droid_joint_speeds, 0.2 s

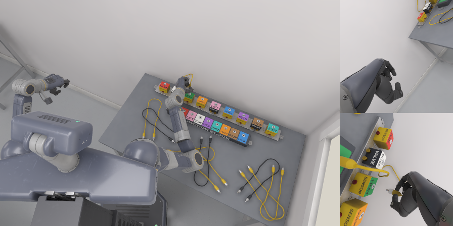R joints 63 42 -73 89 -3 -46 -24, 622 -402 135, 44 -75 -49, 86 51 -1, 2, tips 18 33 107, 19 56 110, 6 45 63, -10 43 56, -22 42 51. L joints 59 53 -50 103 57 -86 -27, 524 287 227, 23 15 -96, -77 64 -9, 11, tips 18 -29 107, 18 -65 107, 6 -44 74, -10 -40 66, -21 -39 59. Torso joints 641. Base. Camera -174 -338 1236, 49 4 -87, 3 -100 -3

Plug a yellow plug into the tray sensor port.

[0.02, -0.20, 0.00, -0.09, -0.39, 0.20, 0.13, 1.00, 0.000, 0.000, 0.000, 0.000, 0.000, 0.000, 0.000, 0.000, 0.000, 0.000, 0.000, 0.000, 0.000, 0.000, 0.000, 0.00, 0.00, 0.00, 0.00, 0.00, 0.00, 0.00, 0.89, 0.000, 0.000, 0.000, 0.000, 0.000, 0.000, 0.000, 0.000, 0.000, 0.000, 0.000, 0.000, 0.000, 0.000, 0.000, 0.000, 0.000, 0.000, 0.00]
